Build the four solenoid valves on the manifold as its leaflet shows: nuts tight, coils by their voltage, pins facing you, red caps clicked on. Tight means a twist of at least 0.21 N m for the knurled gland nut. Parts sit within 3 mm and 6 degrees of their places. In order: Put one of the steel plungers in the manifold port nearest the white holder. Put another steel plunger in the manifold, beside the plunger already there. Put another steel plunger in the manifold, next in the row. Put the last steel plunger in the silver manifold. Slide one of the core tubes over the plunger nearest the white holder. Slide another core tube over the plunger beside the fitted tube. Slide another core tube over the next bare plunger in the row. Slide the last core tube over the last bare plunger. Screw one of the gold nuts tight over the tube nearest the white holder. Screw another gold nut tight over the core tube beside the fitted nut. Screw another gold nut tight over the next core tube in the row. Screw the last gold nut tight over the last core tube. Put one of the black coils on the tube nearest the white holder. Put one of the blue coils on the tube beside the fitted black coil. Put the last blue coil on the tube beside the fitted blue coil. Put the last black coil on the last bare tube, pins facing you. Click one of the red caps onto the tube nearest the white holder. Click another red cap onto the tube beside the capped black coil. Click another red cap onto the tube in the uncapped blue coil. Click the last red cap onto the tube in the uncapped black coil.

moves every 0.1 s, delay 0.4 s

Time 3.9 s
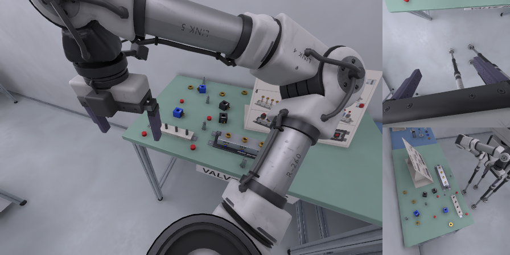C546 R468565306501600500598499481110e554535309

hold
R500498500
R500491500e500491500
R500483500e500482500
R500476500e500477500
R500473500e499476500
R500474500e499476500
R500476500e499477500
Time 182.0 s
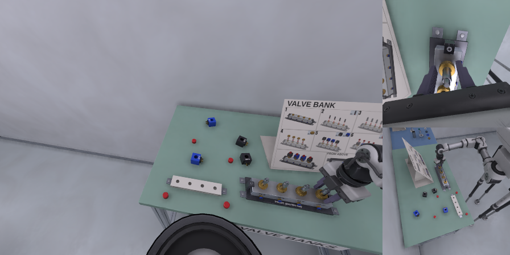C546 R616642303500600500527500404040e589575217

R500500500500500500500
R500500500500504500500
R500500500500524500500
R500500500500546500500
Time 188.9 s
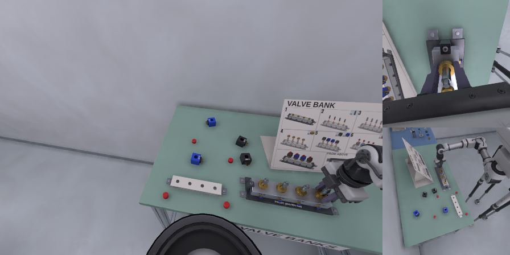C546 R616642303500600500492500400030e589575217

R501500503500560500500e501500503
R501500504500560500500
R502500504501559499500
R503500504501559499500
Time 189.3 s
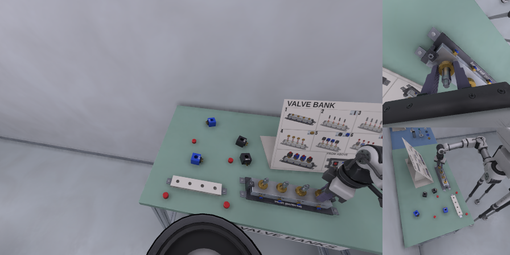C546 R616642302500600500421500439030e589573217

R503500504501560498500
R504500504501560498500
R504500503501559498500e500499500
R504500503500559498500
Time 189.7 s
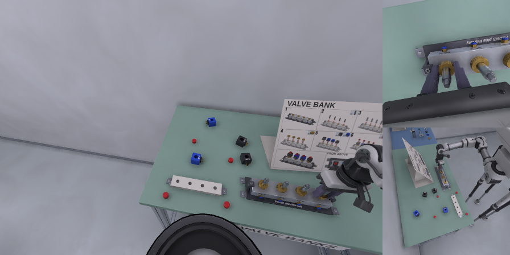C546 R615642302499600499402500520030e589572218

R505500503500560498500
R505500502500560498500
R505500502500560498500
R505500501499559498500
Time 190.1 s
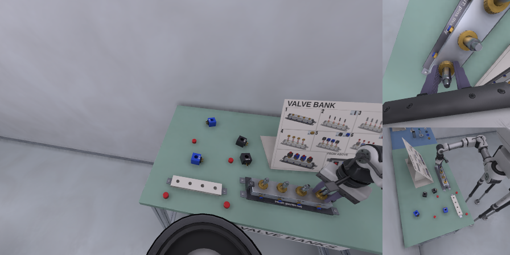C546 R615642302499600499451500587030e589571218

R505500501499559499500
R505500500499560499500e500498501
R504500500499560499500e500498501
R504500500499556499500e500495502
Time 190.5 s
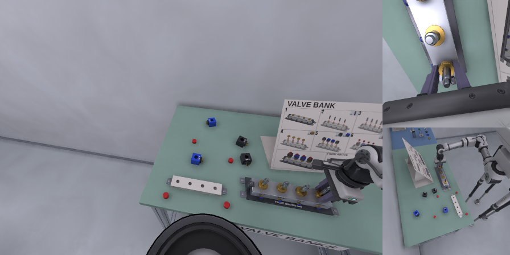C546 R615643303499600500534500594030e589570218

R504500499499536499500
R503500499
R503500499500503499500
hold
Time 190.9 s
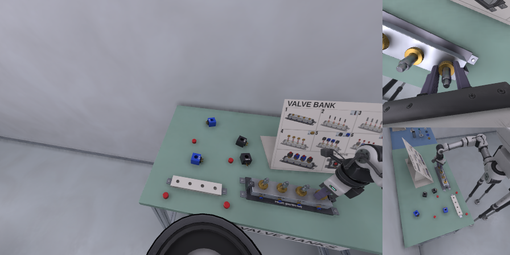C546 R615642303499600500593501536030e589568218

R503500499500501499510
hold
hold
hold
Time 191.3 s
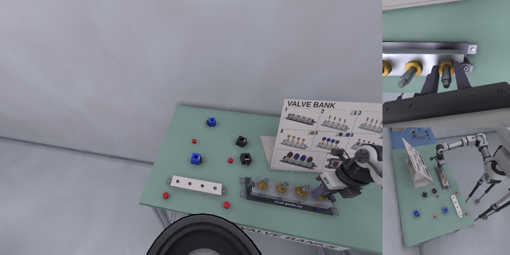C546 R615643303499600500600501505030e589567219

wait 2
R500500500500496500500
R500499500500476500500
R500499500500455500500
R500500500500444500500
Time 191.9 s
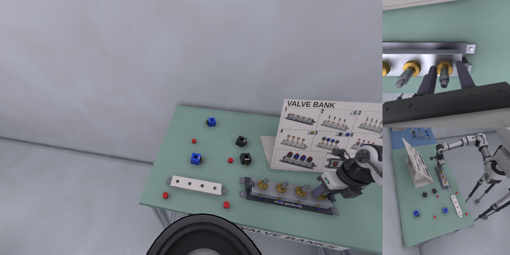C546 R616643303500600500600500505040e588567219

R500500500500442500500
R500500500500442500500
R500500500500442500500
R500500500500442500500
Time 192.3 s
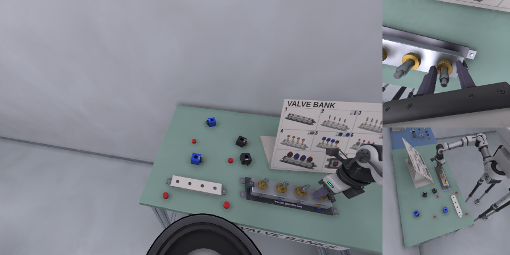C546 R616642303500600500593500537040e588567219

R500500500500441500500e500507498
R500500500501441500500
R500500500501442500500
R500500500500442500500
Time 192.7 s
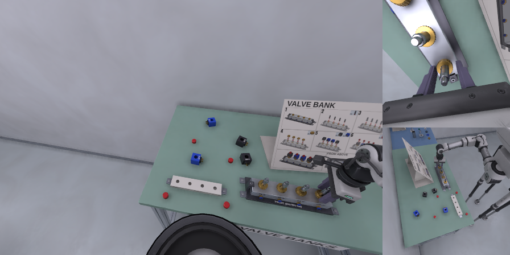C546 R616642303500600500533500594040e589569218

R500500500500442500500
R500500500500442500500
R500500500500442500500
R499500500500441500500
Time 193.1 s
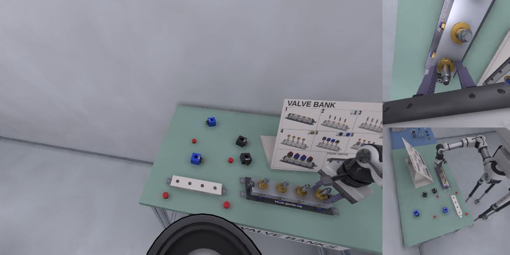C546 R616642303500600500450500587040e589571218

R500500500500441500500e500505499
R500500500500442500500
R500500500500442501500
R500500500500442500500
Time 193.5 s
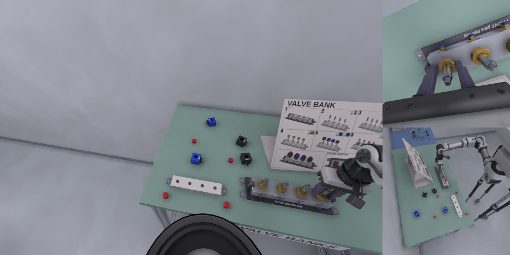C546 R616642303500600500402500519040e589572218

R500500500500442500500
R500500500500442500500
R500500500500445500480
R500500500500465500500
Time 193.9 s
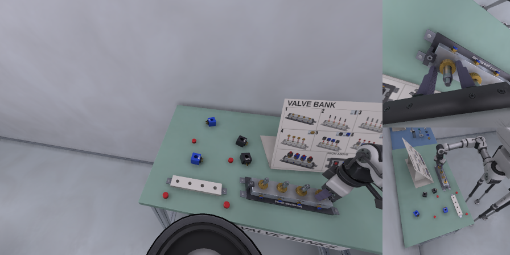C546 R616642303500600500421500438040e589573217

R500500500500487500500
hold
hold
hold
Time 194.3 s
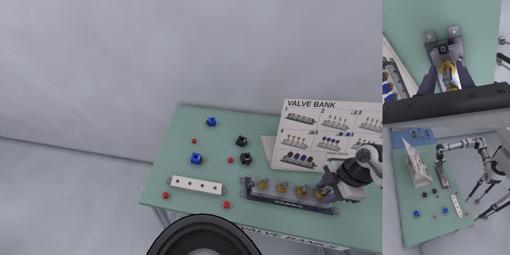C546 R616642303500600500493500400040e589574217

R500500501500504500500
R500500501500524500500e500504499
R500500501500546500500
R500500501500558500500
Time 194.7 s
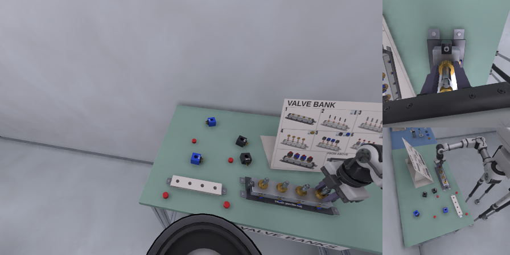C546 R616642303500600500505500400030e589574217

R500500502500560500500
R500500502500560500500
R501500503500560500500
R501500503500560500500
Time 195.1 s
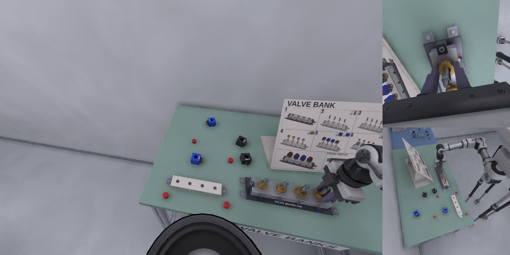C546 R616642303500600500472500404030e589575217

R502500503500560499500
R502500504501560499500
R503500504501560499500
R503500504501560498500e500500500
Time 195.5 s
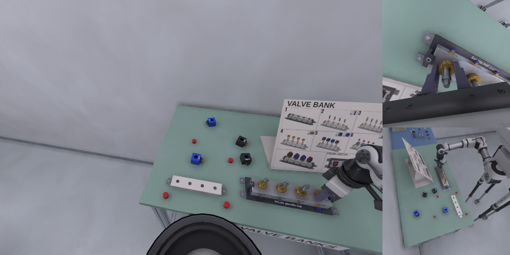C546 R616642302500600499409499459030e589574217

R504500504501560498500
R504500503500560498500
R504500503500560498500
R504500503500560498500
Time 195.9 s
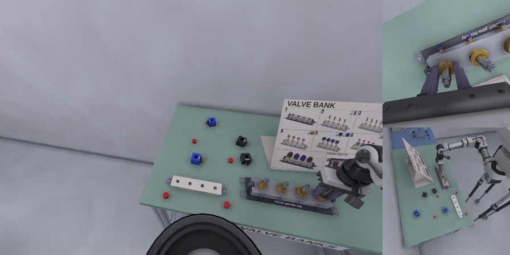C546 R615642302499600499410499543030e589572218

R505500502500557498500
R505500502500537498500
hold
hold
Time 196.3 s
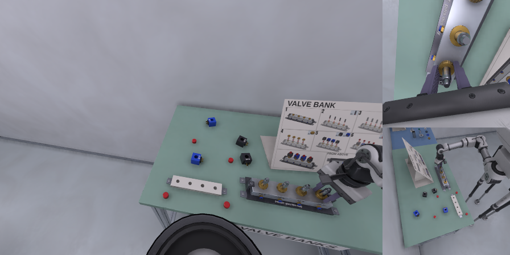C546 R615642303499600499473500596030e589571218

hold
R505500501500519499500
R505500501500537498500e500499500
R505500501500545498500
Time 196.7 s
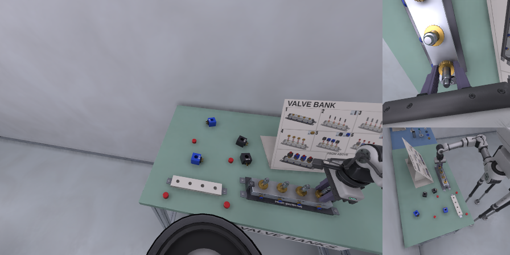C546 R615642303499600500526501597030e589569218

R504500501500543499500
R502500501500529499500
hold
hold
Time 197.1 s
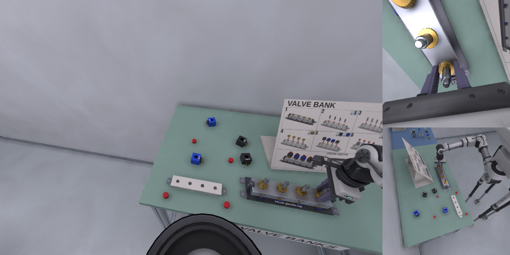C546 R615642303499600500548501587030e589569218

hold
R502500503501501500515
hold
hold
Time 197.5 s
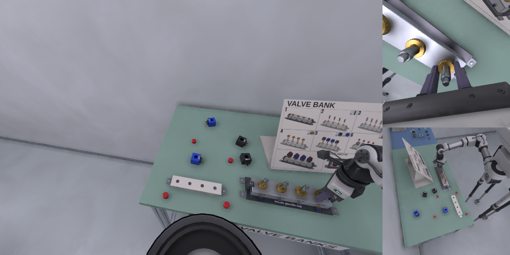C546 R616642302500600499579501562031e589568218

hold
R500500500
hold
hold
hold
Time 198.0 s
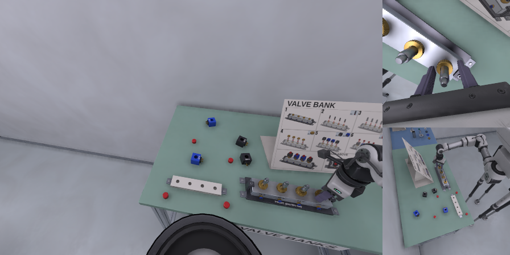C546 R616643303500600499579500561046e589568218

R500485500
R500470500500500500514
R499461500
R496463502500495500500
R484468510500478500500
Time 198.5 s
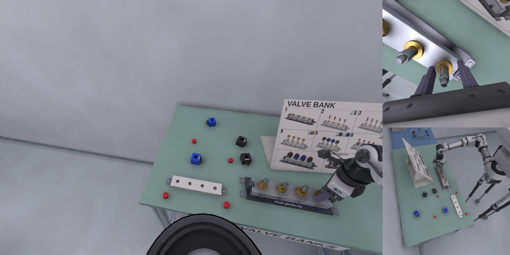C546 R616642303500600500579500561046e589568218

R472475518500460500500
R464484523500451500500e504501512
R461492525500448500500
R459498526500448501500
